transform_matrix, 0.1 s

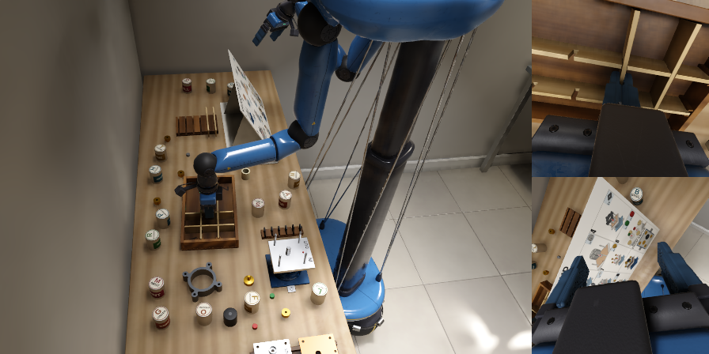R 511 -58 1199, 47 17 -87, 4 -98 -17, 94. L 216 504 880, 0 0 -100, -75 66 0, 4. Base. Camera -536 1106 2017, 46 -54 -71, -73 -69 5
right matrix: 0.883 0.041 0.468 0.511 -0.043 -0.985 0.169 -0.058 0.468 -0.169 -0.867 1.199; gripper: 0.094
left matrix: -0.657 -0.754 -0.003 0.216 -0.754 0.657 0.000 0.504 0.002 0.002 -1.000 0.880; gripper: 0.004
base: 0.000 0.000 0.000

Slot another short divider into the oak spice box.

right matrix: 0.883 0.042 0.468 0.511 -0.043 -0.985 0.169 -0.058 0.468 -0.169 -0.867 1.199
left matrix: -0.658 -0.753 -0.004 0.216 -0.753 0.658 0.002 0.504 0.001 0.004 -1.000 0.879; gripper: 0.022
